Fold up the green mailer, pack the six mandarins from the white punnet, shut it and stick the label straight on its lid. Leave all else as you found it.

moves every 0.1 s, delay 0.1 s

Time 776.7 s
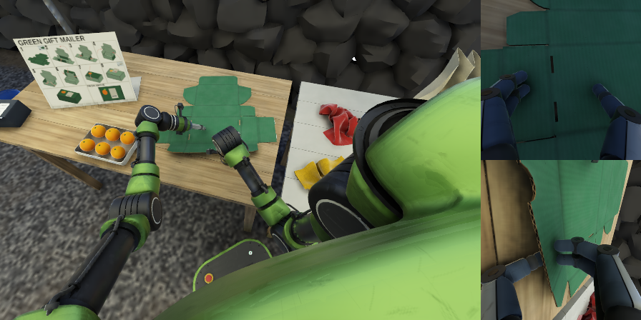C560 R488679369500569573500427569001t500482626i512500628m488500629e537655275 L442679395512583555599496484099t500559646i512442646m488443647e433628282 E471560

L516488504495493500500
L526487510494488504500m500502500
L535492514492484507500m500498499
L537498515491482508500m500497499
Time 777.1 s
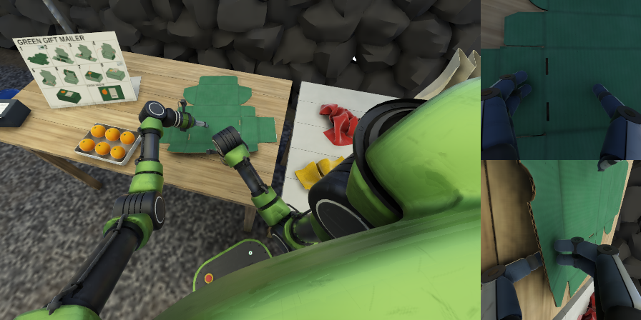C560 R488679368500569573500427569001t500482626i512500628m488500628e538655274 L449676397505586550600498494098t500559646i512442646m488446648e439626284 E471560

L535502515491483508500m500497499
L530506513492485507500
L521510509494489505500
L512514504497493503500m500499500
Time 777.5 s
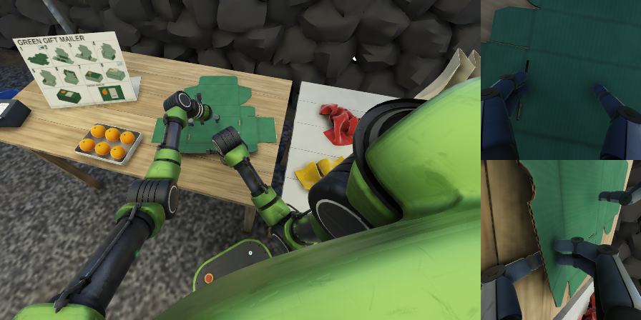C560 R488679368500569573500427569001t500482626i512500628m488500628e538655274 L459677401489591541599507512100t500559646i512442646m488443647e446619290 E471560

L505517500
L501518499
L500519497
L499519497
